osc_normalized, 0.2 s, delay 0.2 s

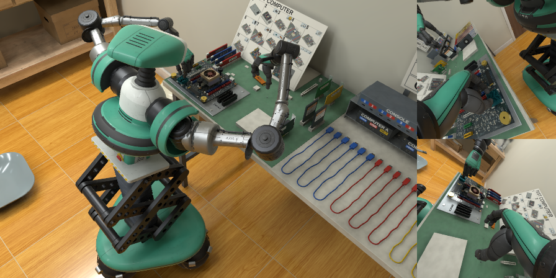R 492 -204 1031, 0 0 -100, 25 97 0, 70, tips 15 4 124, 23 89 125, 7 89 125, -10 41 67, -21 39 60. L 372 148 914, 0 -3 -100, -3 100 -3, 4, tips 14 -33 124, 15 -61 125, 7 -44 74, -10 -40 66, -21 -39 60. Base. Camera -412 -952 1964, 43 51 -74, 76 -65 -1

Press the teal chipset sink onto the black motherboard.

[0.000, 0.000, 0.000, 0.000, 0.000, 0.000, -0.45, 0.000, 0.000, 0.000, 0.000, 0.000, 0.000, 0.000, 0.000, 0.000, 0.000, 0.000, 0.000, 0.000, 0.000, 0.000, 0.002, 0.005, -0.020, 0.000, 0.000, 0.000, 0.90, 0.000, 0.000, 0.000, 0.000, 0.000, 0.000, 0.000, 0.000, 0.000, 0.000, 0.000, 0.000, 0.000, 0.000, 0.000, 0.000, 0.000, 0.000]
